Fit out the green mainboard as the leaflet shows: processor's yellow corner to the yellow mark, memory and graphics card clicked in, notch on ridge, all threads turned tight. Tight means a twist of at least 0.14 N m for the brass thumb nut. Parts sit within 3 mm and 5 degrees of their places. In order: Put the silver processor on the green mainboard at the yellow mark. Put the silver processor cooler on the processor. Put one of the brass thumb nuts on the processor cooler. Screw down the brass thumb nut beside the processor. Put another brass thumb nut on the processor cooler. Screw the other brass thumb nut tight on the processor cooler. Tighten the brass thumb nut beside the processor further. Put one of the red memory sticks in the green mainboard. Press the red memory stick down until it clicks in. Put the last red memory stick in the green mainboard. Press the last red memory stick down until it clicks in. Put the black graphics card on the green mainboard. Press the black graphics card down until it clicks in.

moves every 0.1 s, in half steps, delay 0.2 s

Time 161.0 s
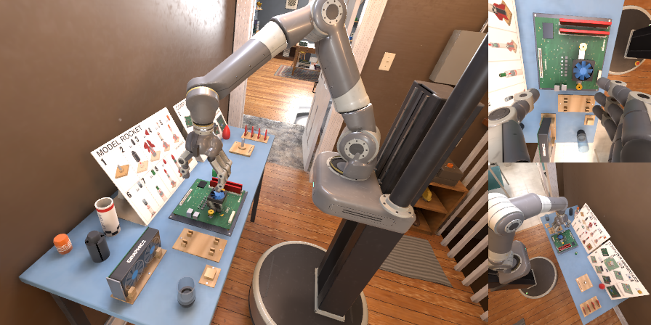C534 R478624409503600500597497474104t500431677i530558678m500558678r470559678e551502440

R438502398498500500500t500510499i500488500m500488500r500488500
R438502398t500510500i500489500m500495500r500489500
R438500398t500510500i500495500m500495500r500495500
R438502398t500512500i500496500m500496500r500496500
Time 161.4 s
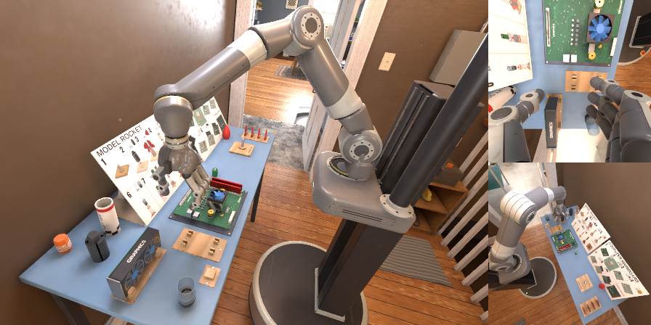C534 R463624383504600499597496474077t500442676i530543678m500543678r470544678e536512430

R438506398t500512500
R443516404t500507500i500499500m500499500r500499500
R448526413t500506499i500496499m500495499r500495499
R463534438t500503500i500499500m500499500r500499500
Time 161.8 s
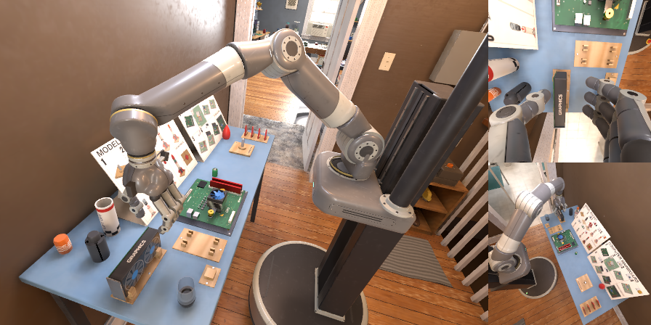C534 R451624363505600499597495475062t500452676i530537679m500538678r470538679e524526415

R481538474t500505499i500497499m500497499r500497499
R494528497t500512498i500495499m500495499r500495499
Rt500502500i500501500m500501500r500501500
R500502500
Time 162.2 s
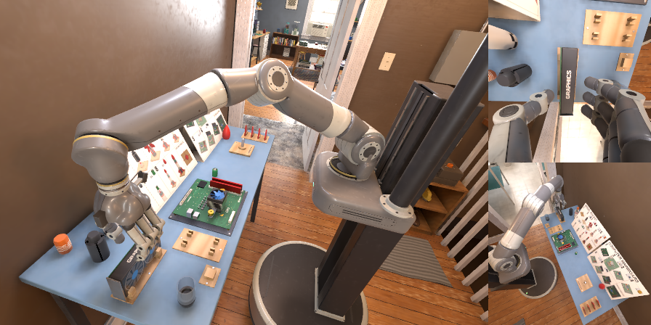C534 R442631346505600500597495475052t500460676i530535678m500535678r470535678e517540402

R500500500500500500500
hold
hold
hold
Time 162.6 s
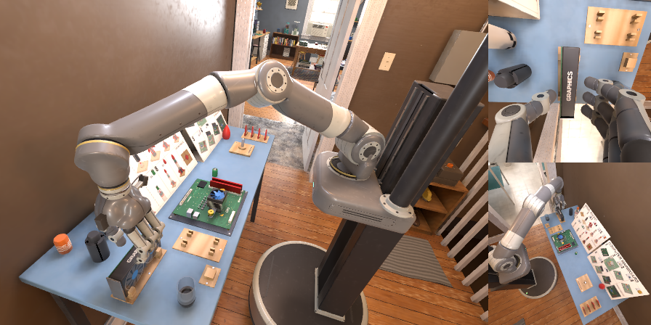C534 R441633346504600499597496474049t500463676i530535678m500535678r470535678e517540402

R500512502
R500528502
R502544500
R502550500498500500500
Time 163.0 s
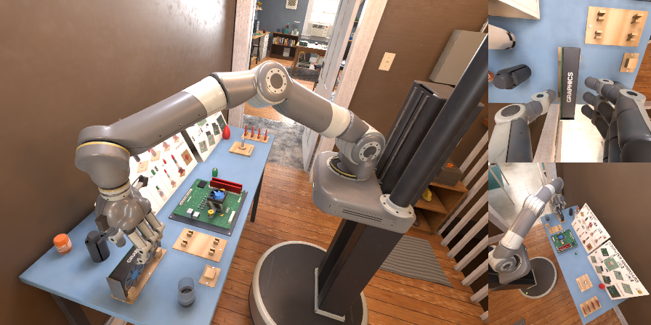C534 R441635346504600499597496475050t500462676i530535678m500536678r470535678e517541402

R502544500
R498528500
R500514500
hold
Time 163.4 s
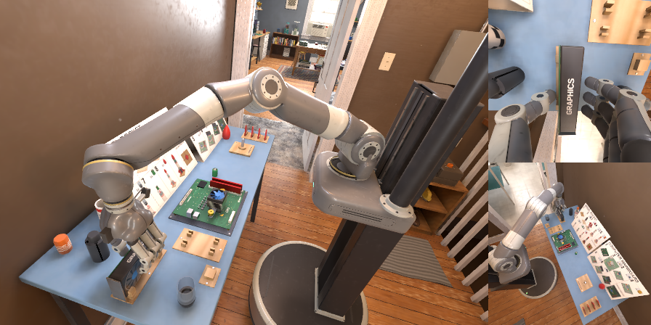C534 R441645346504600499597495475051t500462676i530535678m500536678r470535678e515545403

hold
hold
Rt500504500i500496500m500496500r500496500
Rt500505500i500495500m500495500r500495500
Ri500495500r500495500
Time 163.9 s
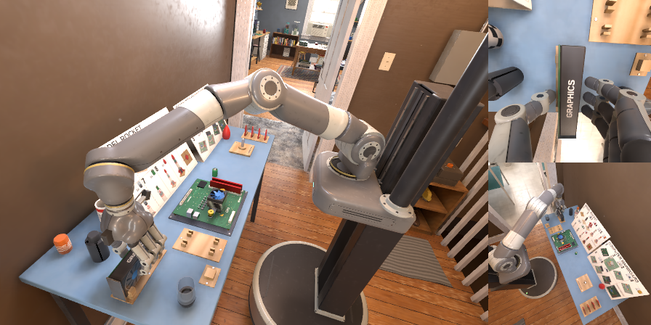C534 R441646346504600499597496475050t500462676i530535678m500536678r470535678e514545403

Rt500505500i500495500m500495500r500495500
Rt500505500i500495500m500495500r500495500
Ri500495500m500495500r500495500
Rt500505500i500495500m500495500r500495500
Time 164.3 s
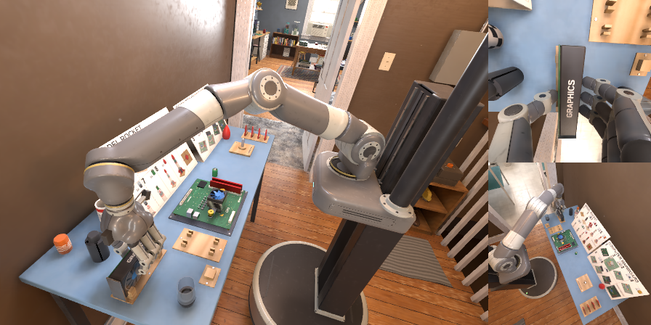C534 R441646346504600499597496475039t500467676i530530678m500530678r470530678e514545403

Rt500499500i500495500m500495500r500495500
Rt500501500i500499500m500499500r500499500
Rt500510497i500496499m500496499r500495499
Rt500522493i500491497m500492497r500491497
Rt500528489i500487495m500487495r500487495
Ri500487495r500487495
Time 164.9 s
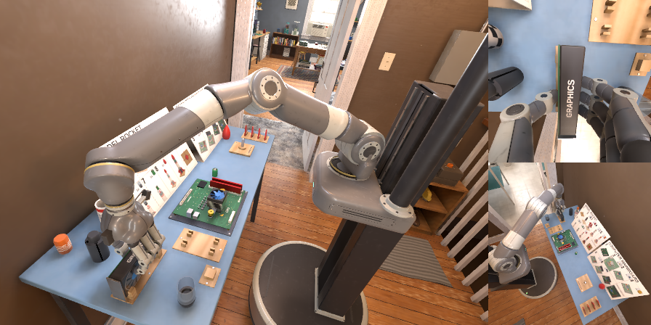C534 R442646346504600499597496475033t500469676i530526678m500526678r470526678e514545403

Rt500527489i500485495m500486495r500485495
Rt500526490m500486496
hold
Ri500486496
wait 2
R500486500
R500470502
R501446508
R507428523
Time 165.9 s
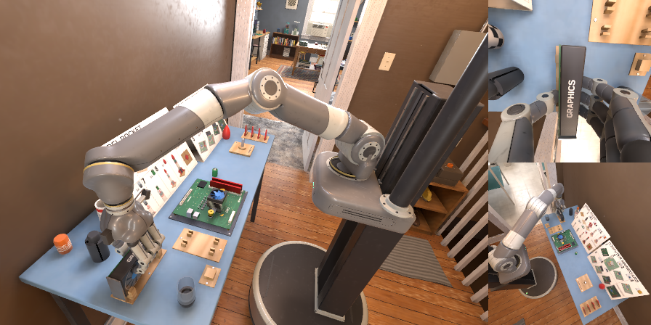C534 R441644346504600499597495475030t500471675i530525678m500525678r470525678e515545403

R517434561
R527456596
R533476615
R535486617
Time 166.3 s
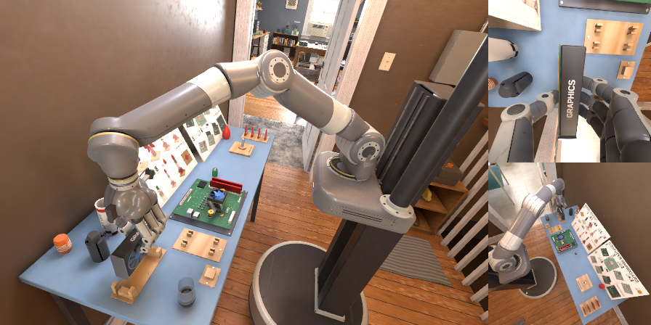C534 R444632356504600499597496475030t500471675i530525678m500525678r470525678e518535408

R535492617
R533496617
R533498619
R533498617
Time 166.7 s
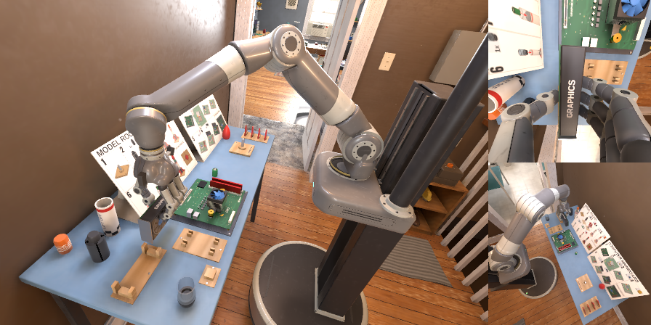C534 R451629382503600498597496475030t500472675i530525678m500525678r470525678e527522426

R535500617
R533506615
R530516605
R526528590
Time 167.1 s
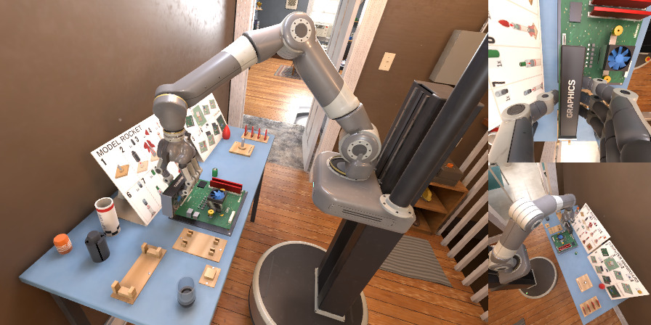C534 R458630408503600498597496475030t500471675i530525678m500525678r470525678e536514439

R516534555
R506532519
R500520500
hold
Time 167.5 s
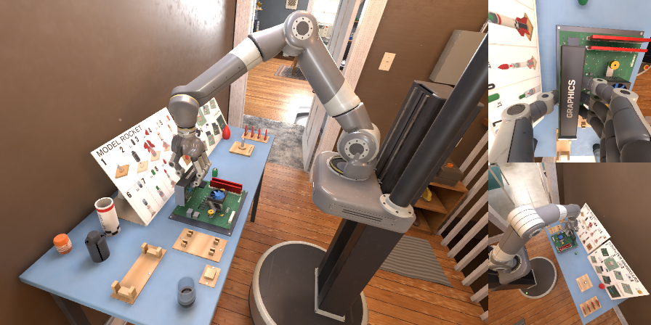C534 R463637424504600498597496475030t500472675i530525678m500525678r470525678e540513448

hold
hold
hold
R500502502502500498500
R502504502
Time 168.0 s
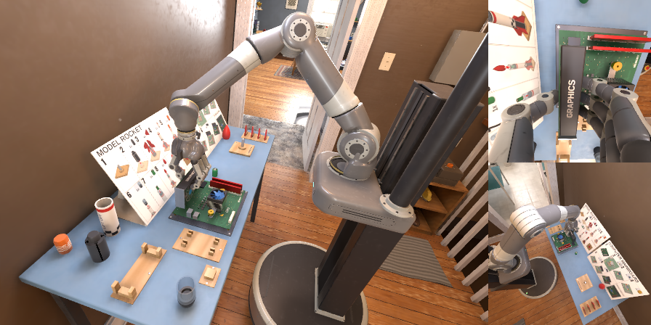C534 R463638424504600498597496474030t500472675i530525678m500525678r470525678e539515448

R502506500
R500506500
R500504500
R500504500
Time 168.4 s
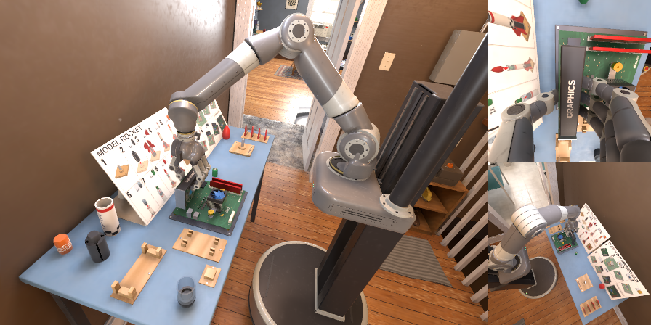C534 R463640424505600499597495474030t500471675i530525678m500525678r470525678e538515448

hold
R500500500
R500498500
hold
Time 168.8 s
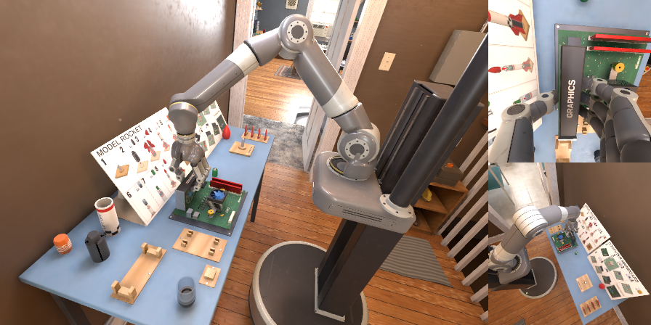C534 R463641424505600499597495475030t500472675i530525678m500525678r470525678e537516448

hold
R500500500t500513496i500492498m500493498r500493498
Rt500501500i500499500m500499500r500499500
Rt500498500i500501500m500501500r500501500
Rt500497500i500503500m500503500r500503500
Rt500497500i500504500m500504500r500504500
Rt500496500i500506500m500506500r500506500
hold
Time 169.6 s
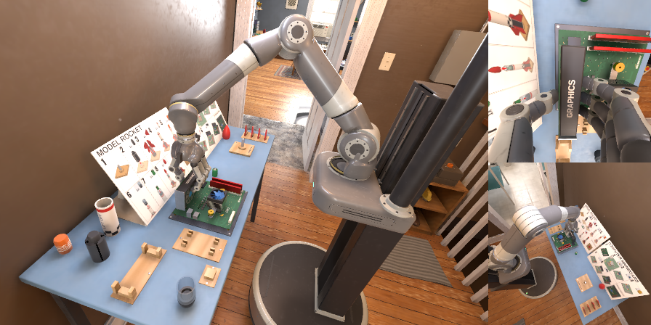C534 R463641424505600499597495474036t500469676i530527678m500527678r470527678e537516448

Rt500498500m500503500r500503500
hold
hold
R502492500
R502478500
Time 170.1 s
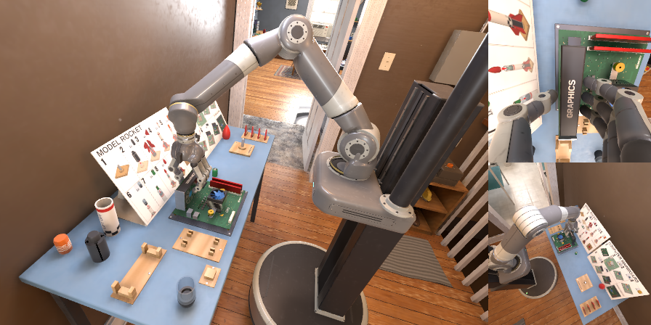C534 R463641424505600499597495474044t500466676i530533679m500532678r470532678e537516448

R504462500500500502500
R512448497500500504500
R521456494
R529480491500500502500
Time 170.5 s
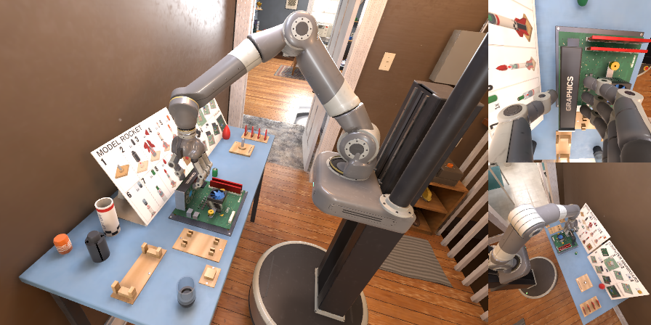C534 R464635423504600499597496474044t500466676i530533679m500533678r470532678e540513448

R523500491
hold
R502500500
hold
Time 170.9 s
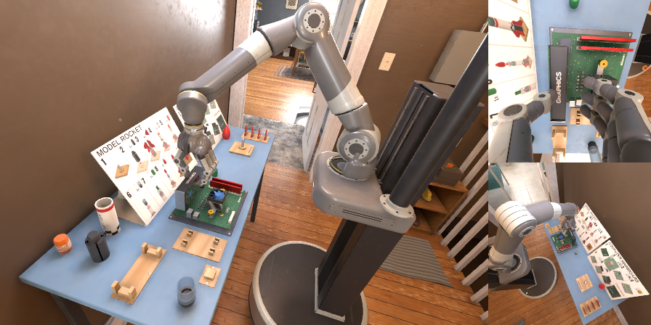C534 R468631422502600500597498474044t500466676i530533678m500533678r470532678e546508446

hold
R500504500
R500508498
R500512498
R502514500
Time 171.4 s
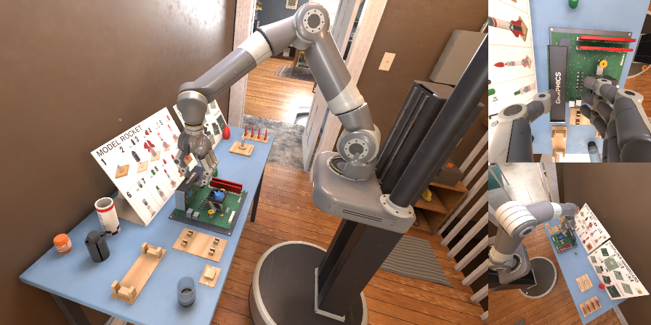C534 R469632422503600499597497474044t500466676i530533678m500533678r470532678e546508446

R502516500
R502520500
R502520500t500498501
R504520502t500497502
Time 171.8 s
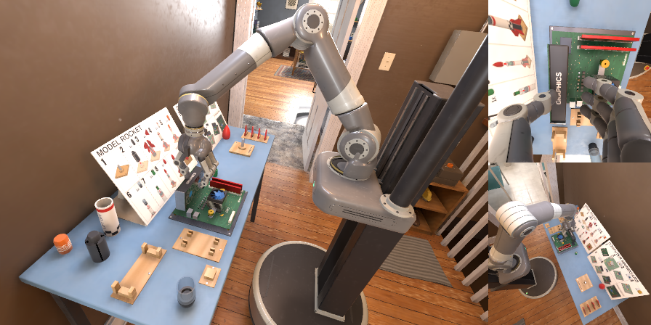C534 R468633422501600500597499474043t500467675i530533678m500533678r470532678e545508446

Rt500496502
R504516500
R504506500t500495503
R504498500
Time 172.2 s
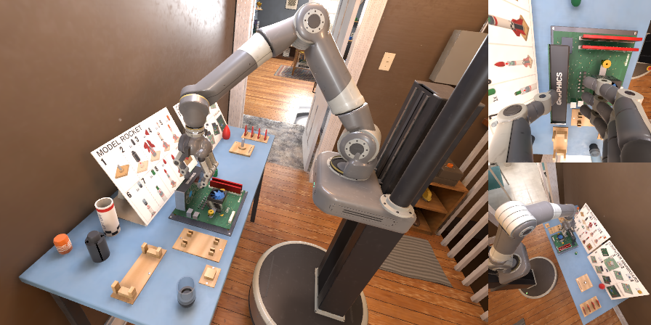C534 R468633422500600500597500474042t500468674i530533678m500533678r470532678e545508446

R502492502
R500488502
R500490500t500500499
Rt500502499
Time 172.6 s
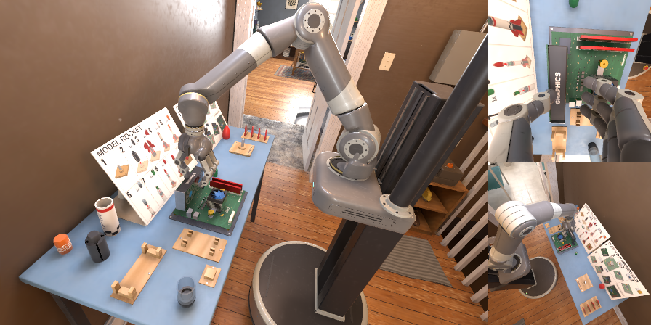C534 R469632422502600500597498474046t500464677i530533678m500533678r470532678e546508446

hold
hold
R502482500t500493500i500508500m500508500r500508500
R506462499t500484500i500516500m500517500r500517500
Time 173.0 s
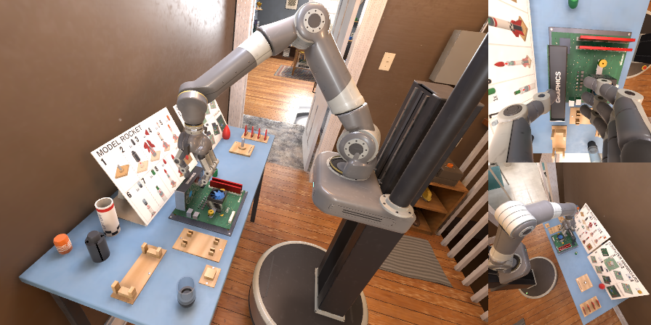C534 R469631422503600499597497474045t500464676i530533678m500533678r470532678e546508446

R524438495500500502500t500476500i500523500m500524500r500524500
R541422491t500473500i500526500m500527500r500527500
R557420488500500502500t500480499i500519499
R563432485500500502500
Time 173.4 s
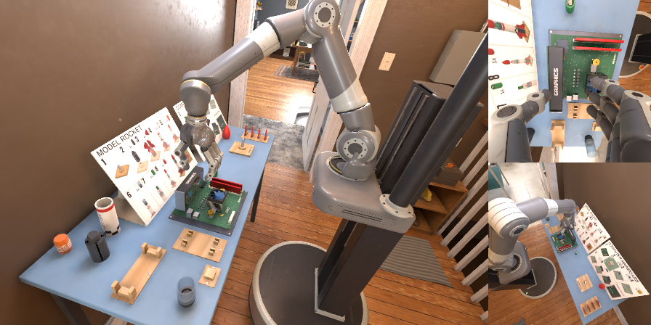C534 R471623421502600499597498474071t500453677i530546679m500547678r470546679e551503445

R551452486
R535470492
R518488496
R506496499
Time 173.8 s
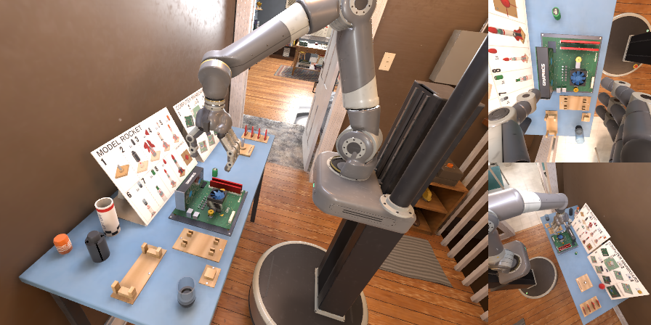C534 R484607418499600500597501474108t500434676i530565678m500565678r470565678e568493438

hold
hold
hold
hold
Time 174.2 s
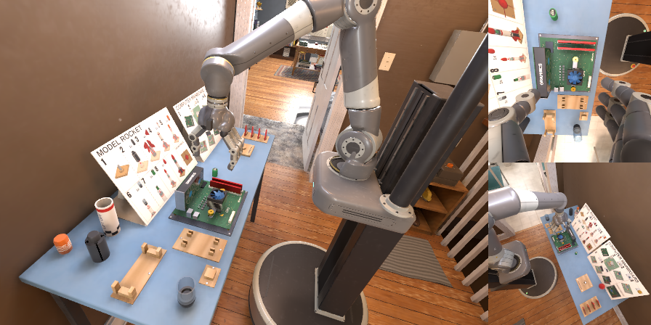C534 R485606418500600500597500474109t500433676i530565678m500565678r470565678e571492437

hold
hold
hold
hold
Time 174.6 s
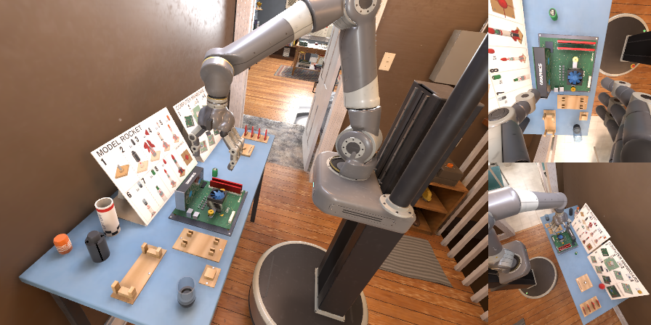C534 R485606418500600500597500474109t500433676i530565678m500565678r470565678e571492437

hold
hold
hold
hold
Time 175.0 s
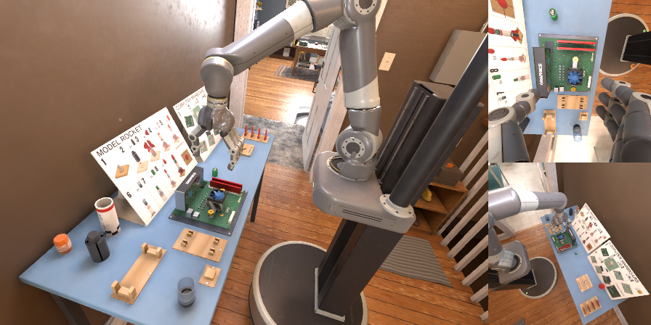C534 R485606418500600500597500474109t500433676i530565678m500565678r470565678e571492437

done
